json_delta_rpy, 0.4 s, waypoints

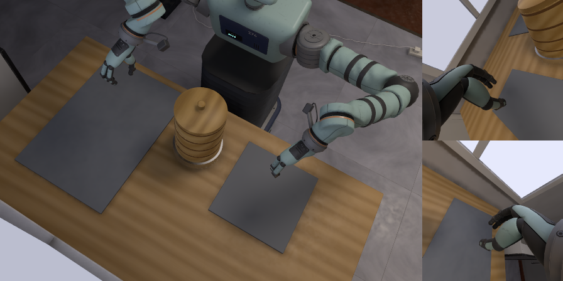R 595 -157 1111, 0 0 -100, 91 -42 0, 37, tips 13 15 104, 18 64 105, 3 64 105. L 555 323 1021, 0 0 -100, -91 42 0, 38, tips 13 -14 105, 18 -65 106, 3 -64 105. Base. Camera 1006 289 1916, -41 -17 -89, -50 86 7

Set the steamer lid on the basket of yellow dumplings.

{"done": true}
